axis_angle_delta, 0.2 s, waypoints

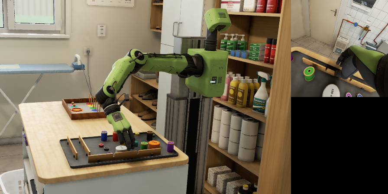R 455 -638 60, 9 25 -96, 99 -8 7, 20, tips 15 29 124, 24 64 125, 6 64 125, -10 40 66. Base. Camera 1644 -1159 574, -87 43 -24, 43 90 5

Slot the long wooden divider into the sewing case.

position: -0.1 -0.1 -2.2; rotation: -1.00 0.07 0.00 3.0; gripper: 2.0; thumb: 0.0 0.0 0.0; index: 0.0 0.0 0.0; middle: 0.0 0.0 0.0; ring: 0.0 0.0 0.0
